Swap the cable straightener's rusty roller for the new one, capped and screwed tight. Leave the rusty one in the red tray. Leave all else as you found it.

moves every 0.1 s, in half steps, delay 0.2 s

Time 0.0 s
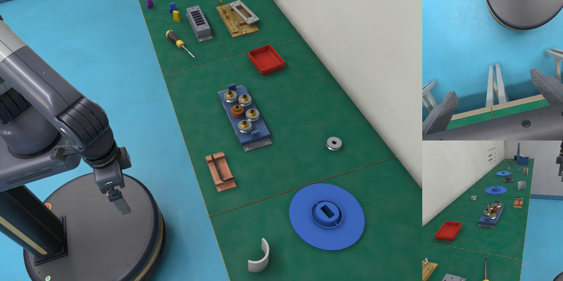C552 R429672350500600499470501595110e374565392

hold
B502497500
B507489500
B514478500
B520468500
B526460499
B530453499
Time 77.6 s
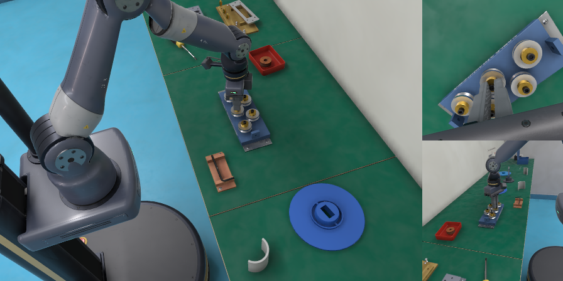C552 R498698432500600500525500597009e447580401

R498498498500620500500
R500498498500616500500
R500498498500620500500
R500498498500620500500
R500498498498620500500
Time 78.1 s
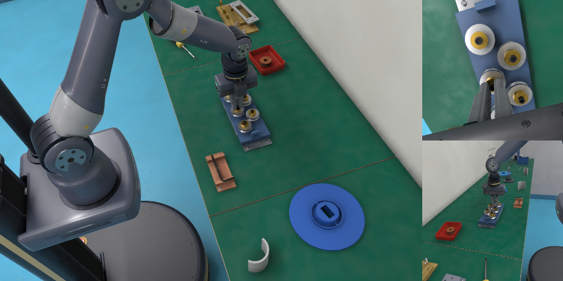C552 R498698432500600500598500521009e447580401

R500498498498602500507
R500498498500520500500
R498498498502430500500
R498500500500388500500
R498500500500380498500
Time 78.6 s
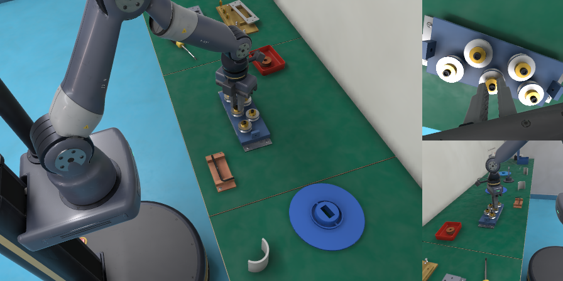C552 R498698432500600500582500443016e447580401

R498498498502384500500
R498498498502382500500
R500498498500380500500
R500500498500380498500
R500500498502382500500
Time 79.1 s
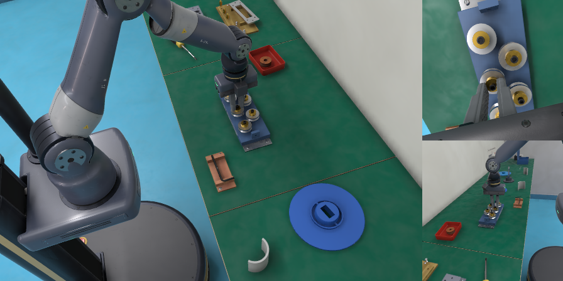C552 R498698432500600500589500545016e447580401

R498498498502380500500
R498498498500382498500
R498498500500380498500
R498498500500382500500
R500498498500382500500
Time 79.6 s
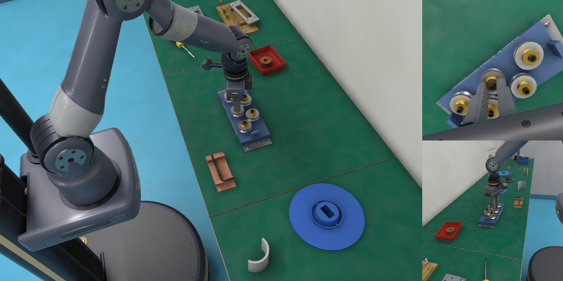C552 R498698432500600500498500600016e447580401

R500498498500382500500
R498500498502384500500
R498500498502382500500
R500498498500382498500
R500498498500382498500
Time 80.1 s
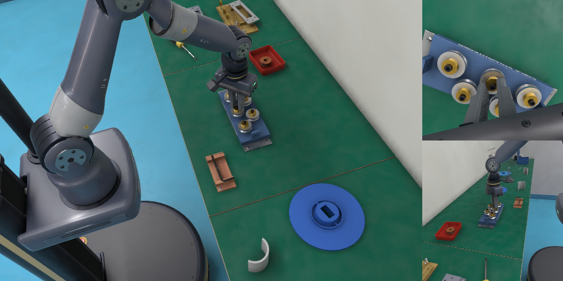C552 R498698432500600500409500542016e447580401

R498498498500384500500
R498498498500384500500
R498498500502380500497
R500498500502382500500
R500500498500388498497
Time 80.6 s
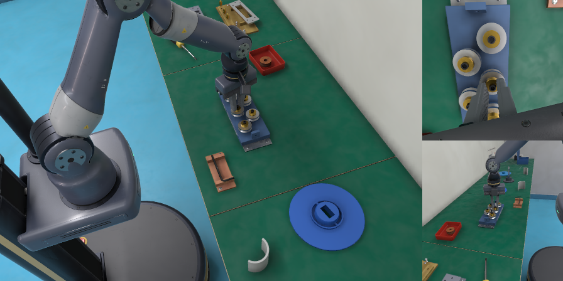C552 R498698432500600500422500437016e447580401

R498500498500432498500
R498498498500474500497
hold
hold
hold
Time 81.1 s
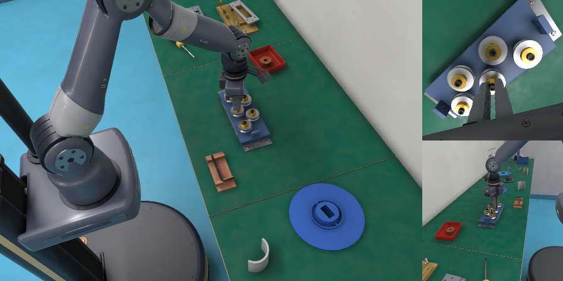C552 R498698432500600500486500401009e447580401

hold
R500498498500550500500
R500498498500600500500
R500498498500618500500
R500498498500616500500
R500498498500616500500
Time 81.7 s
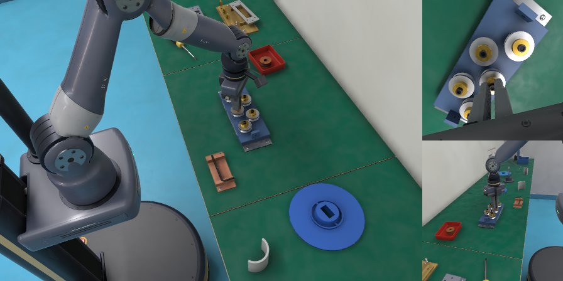C552 R498698432500600500451500413009e447580401

R500498498500620500500
R500498498498620500500
R500498498498618502500
R500498498500618502500
R500498498500618500500
